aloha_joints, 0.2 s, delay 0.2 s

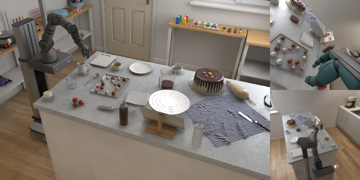R joints -12 22 -40 77 22 50 -14, 570 -147 246, 0 0 -100, 96 -28 0, 17, tips 13 19 104, 13 60 106, 5 37 62. Torso joints 576. Base. Camera 1630 -1601 1162, -34 75 -57, 91 42 1
[-0.207, 0.377, -0.691, 1.339, 0.376, 0.876, -0.238, 0.22, 0.013, 0.019, 0.104, 0.013, 0.060, 0.106, 0.005, 0.037, 0.062, 0.576, 0.000, 0.000, 0.000]

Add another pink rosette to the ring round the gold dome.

[-0.210, 0.376, -0.692, 1.340, 0.375, 0.875, -0.236, 0.22, 0.013, 0.019, 0.104, 0.012, 0.060, 0.106, 0.005, 0.037, 0.062, 0.576, 0.013, -0.030, 0.043]
